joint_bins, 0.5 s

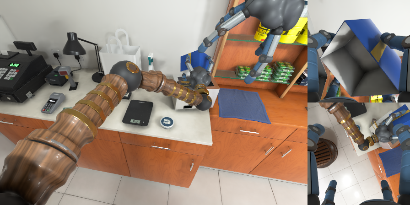R joints 50 101 -53 111 108 -98 135, 607 -148 569, 24 29 -92, 43 -89 -17, 195, tips 0 -110 179, 109 0 179, 0 109 179, -109 0 179. L joints -2 90 -125 71 -1 -84 -10, 970 -91 296, 98 13 13, -19 69 70, 135, tips 0 79 179, 77 1 179, 0 -76 179, -77 0 179. Torso joints 428. Camera 120 12 777, 71 13 -69, 18 -98 0

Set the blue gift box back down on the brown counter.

128 128 128 128 128 128 128 255 128 128 128 128 128 128 128 128 128 128 128 128 139 139 152 131 175 164 95 157 128 128 128 128 128 128 128 128 128 128 128 128 128
